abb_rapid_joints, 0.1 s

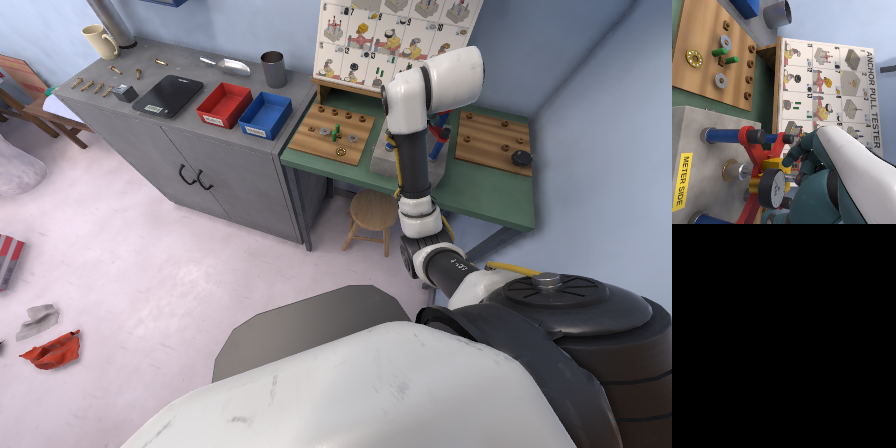R joints 30 15 124 -8 -103 -31, 487 -376 1020, 13 -61 -78, 98 20 1, 35, tips 15 12 124, 15 81 125, 6 43 74, -10 40 65, -22 39 60. Torso joints 304. Base. Camera 87 -25 1384, 44 -16 -88, -30 -95 2
MoveAbsJ [30.3,14.8,124.1,-8.0,-103.4,-30.8], vmax, fine, tool0;
g_MoveTo 34.8;
Set_thumb [14.9,12.4,124.1];
Set_index [14.9,81.0,125.1];
Set_middle [6.4,43.3,74.3];
Set_ring [-9.8,40.4,64.9];
Set_little [-21.5,39.1,59.6];
Set_torso [304.2];
Set_base [0.0,0.0,0.0];

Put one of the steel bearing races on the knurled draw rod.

MoveAbsJ [37.0,10.0,119.3,-9.5,-106.4,-31.0], vmax, fine, tool0;
g_MoveTo 34.9;
Set_thumb [14.4,12.5,124.2];
Set_index [15.0,80.8,125.1];
Set_middle [6.4,43.2,73.7];
Set_ring [-9.8,40.4,65.7];
Set_little [-20.8,39.0,59.3];
Set_base [-0.2,0.0,0.0];
